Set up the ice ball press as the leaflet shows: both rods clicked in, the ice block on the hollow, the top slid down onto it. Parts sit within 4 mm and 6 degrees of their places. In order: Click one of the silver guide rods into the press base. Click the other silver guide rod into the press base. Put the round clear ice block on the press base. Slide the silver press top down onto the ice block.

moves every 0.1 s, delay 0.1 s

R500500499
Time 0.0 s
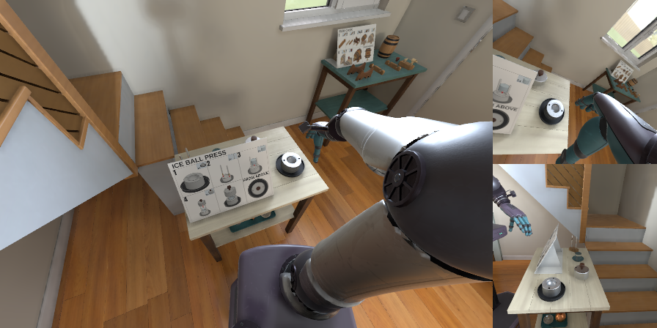C553 R558627360500600500502500600096t515488623i521606624m504606625r487607622l472604602e537530260

B501500504
B503501514
B506502528
B508503541
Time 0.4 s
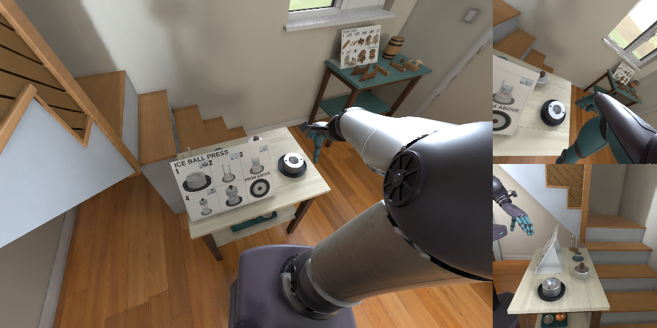C553 R558627360500600500502500600096t515488623i521606624m504606625r487607622l472604602e536530261

B511503552
B513504562
R501499500 B514505569
B514505573
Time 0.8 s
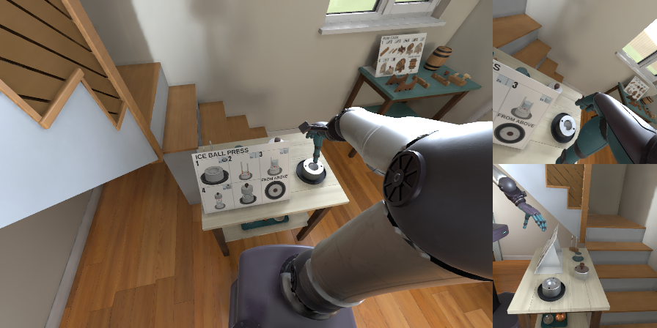C553 R558627360500600500502500600096t515488623i521606624m504606625r487607622l472604602e536530260

B515505575
B515505574
B514505570
B512504563
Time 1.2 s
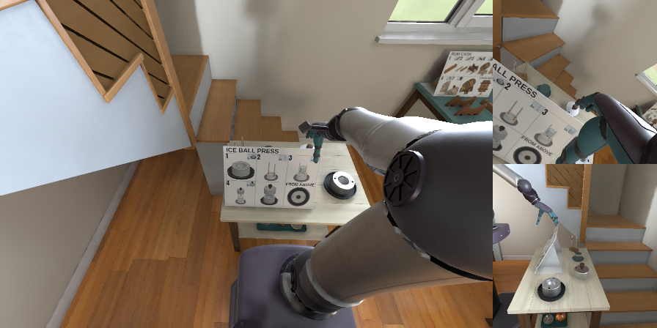C553 R558627360500600500502500600096t515488623i521606624m504606625r487607622l472604602e537530259

B511504553
B509503542
B506502530
B503501516
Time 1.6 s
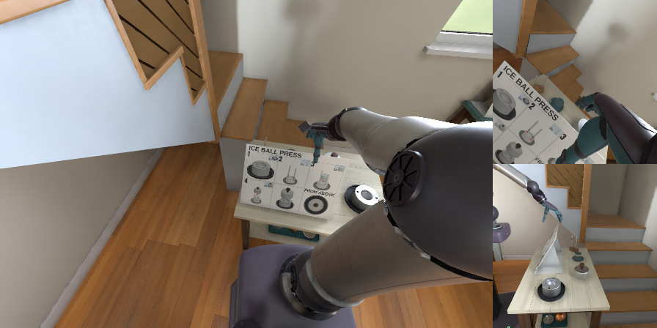C553 R558627360500600500502500600096t515488623i521606624m504606625r487607622l472604602e537530260

hold
hold
hold
hold
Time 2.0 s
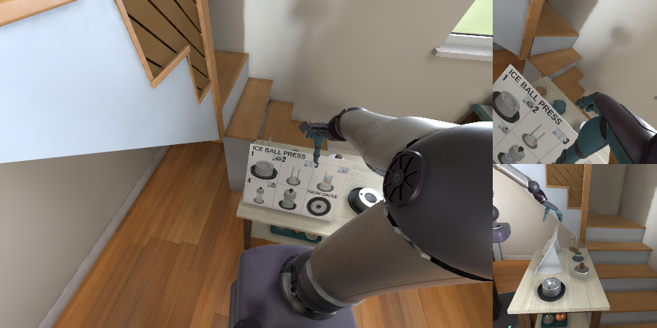C553 R558627360500600500502500600096t515488623i521606624m504606625r487607622l472604602e536530260

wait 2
Ri501500500r500492501l500499501
Ri502500500m501500500r500462496l502480507
Rm502500500r502438470l505448498
Ri502500500m502500500r503449450l507439471
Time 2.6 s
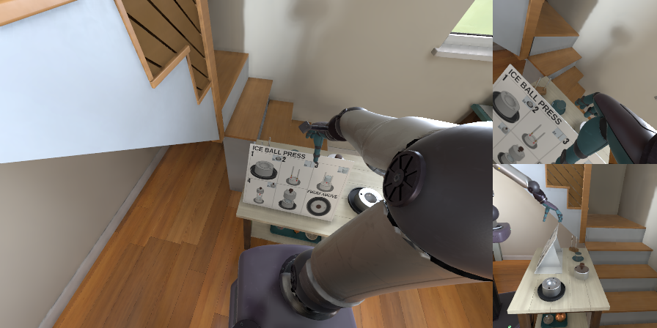C553 R558627360500600500502500600096t515488623i523605624m505606625r487578620l473590608e536530260

Rr503477453l505462452
Rl502489465
Rr500500492l500501484
hold
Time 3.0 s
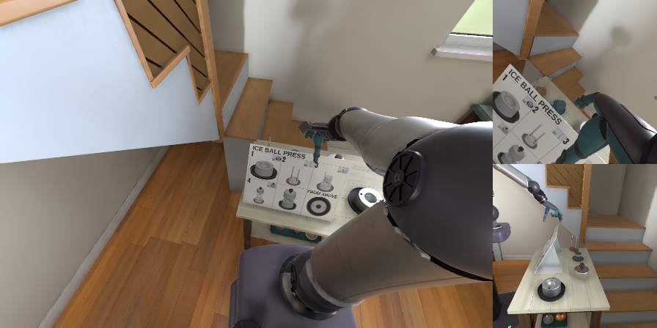C553 R558627360500600500502500600096t515488623i524605624m506606625r490540568l479539563e536530260

R499500503500498500500t500511501i500485501m500488500r500500499l500500497
R495500510500495500500t500512501
R491501519500490500500t500514501i500488500m500488500
R486502530500484500500t500512500i500489500m500488500
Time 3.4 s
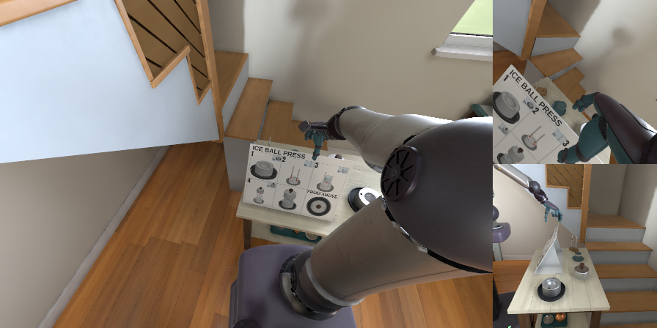C553 R557627362500600500499500600079t515499624i524591626m506595625r490540566l478539560e537530262

R483505537500480500500t500512500i500488500m500488500
R480507542500477500500t500512500i500489500m500488500
R479509543501476501500t500511500i500488500m500488500
R479511543501476501500t500510500i500495500m500488500
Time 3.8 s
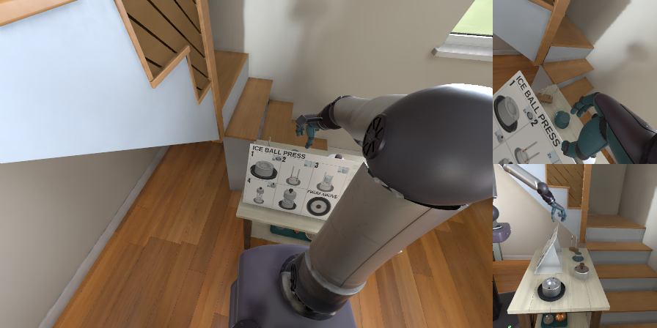C553 R551629373501600499477501597050t515514625i524577626m506580625r490540566l478539559e538532273

R479512542501476501500t500508500i500495500m500495500
R479514542501476501500t500503500m500496500
R480516541501476501500t500499500
R480519540500476500500t500505499i499496499m500495499r500500499
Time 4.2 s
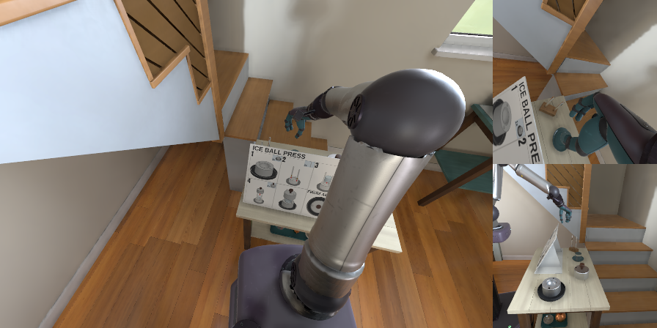C553 R545633387500600500452501588034t515522625i524571626m506571626r490540566l478539559e541536289

R481521540500476500500t500502500i499500500m501500500r499500500
R481522539500476500500i500501500m500501500
R481524539501475501500
R481526538501475501500
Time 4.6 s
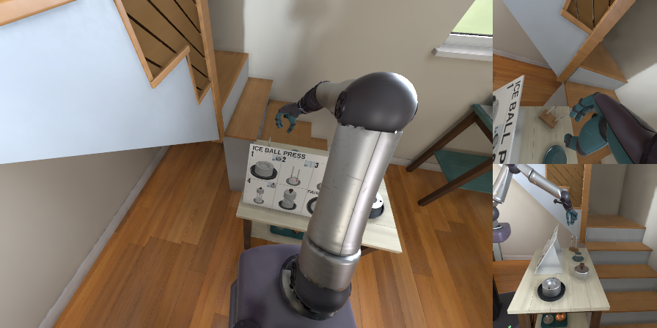C553 R538640400501600499431501572031t515524624i523570625m506570625r490540566l478539559e545545305

R482529537501476501500r501500500
R482531537501476500500
R484536532501479500500
R487543525500483500500
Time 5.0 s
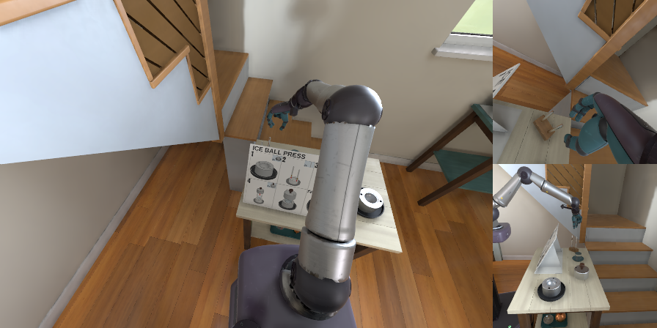C553 R532650414500600500412500548032t515523625i524570625m506570625r490540566l478539559e549563324

R492544516500489500500e500544531
R496539508e499532521
R499527503501497500500
R500515500
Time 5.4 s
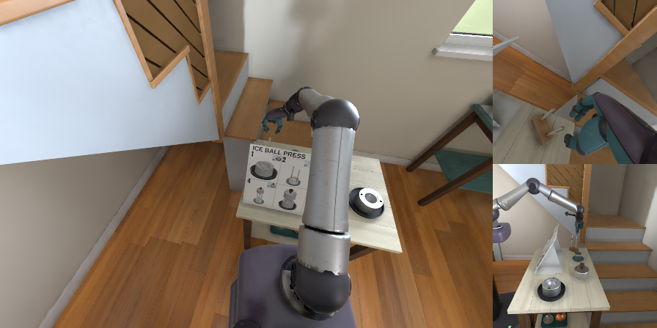C553 R530662418500600499408501539032t515523625i524570625m506570625r491540566l478539559e549573330

hold
hold
hold
hold
hold
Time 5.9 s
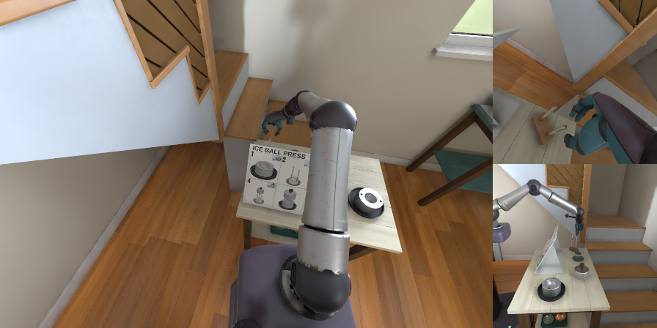C553 R529665418500600500408500539032t515523625i524570625m506570625r491540566l478539559e549575332

hold
hold
hold
R501498498
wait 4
R499510498t500503500i500499500m500499500
R498521498t500507498i500497499m500497499r500500499l501501499
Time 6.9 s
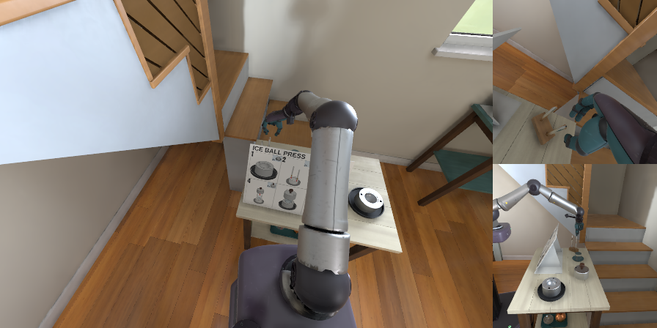C553 R530665418500600500408500539032t515523625i524570625m506570625r491540566l478539559e549575331

R498537498t500502500i500499500m500499500r499500500l501500500
R499547498t500504499i500497499m500498499r500500499l500500499
R500554498t500498500i500501500m500500501r500500501l500500501
R500554498t500503500i500499500m500498500r500501499l500500499
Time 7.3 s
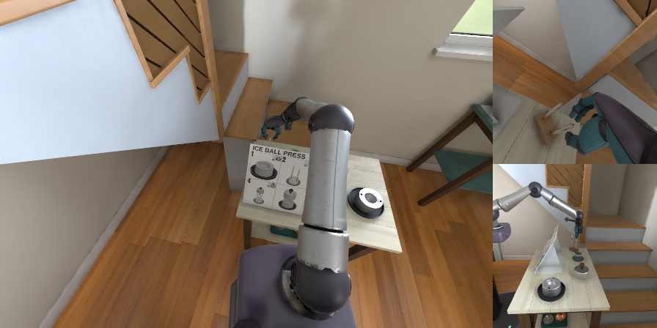C553 R529674418500600500408500539026t515528624i524568625m506568625r490540566l479539559e550580334

R500546499t500502501i500498501m500496501r500500501l500500501
R500535499m500495500
R500521499t500503500i500496500m500495500
Rt500504500i500495500m500494500
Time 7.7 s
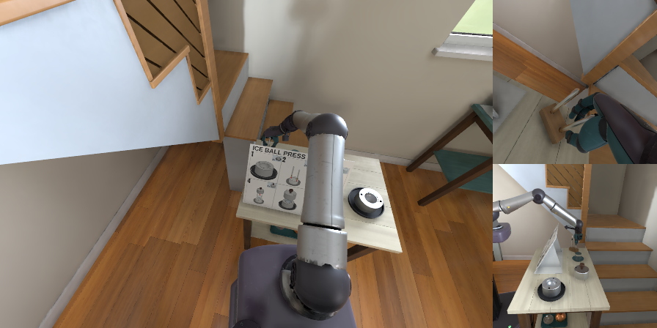C553 R529690418500600500408500539020t515530624i524566626m506564626r490540566l479539560e551589337

Rt500504500i500495500m500495500
Rt500504500i500495500m500495500
Rt500504500i500495500m500495500
Rt500504500i500495500m500495500
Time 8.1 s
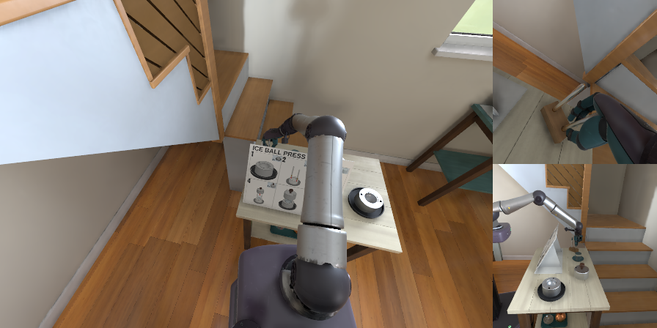C553 R529693418500600500408500539010t515535624i524560626m506558626r490540566l479539560e551591338

Rt500504500i500494500m500494500
Rt500499500i500494500m500499500
Rt500503499i500499499m500498499
Rt500508498i499499499m500497498r500501499l500500499
